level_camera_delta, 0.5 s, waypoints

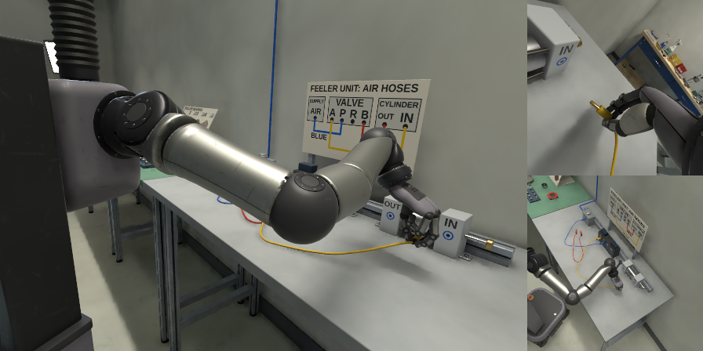R 313 249 506, 4 100 5, 65 1 -76, 7, tips 13 30 104, 19 50 105, 5 49 105, -8 36 47. Base. Camera 319, 1 26 97, 100 -5 0

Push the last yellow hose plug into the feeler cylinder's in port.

R523515486499522499493t502518493i499491497m500492496r500500500
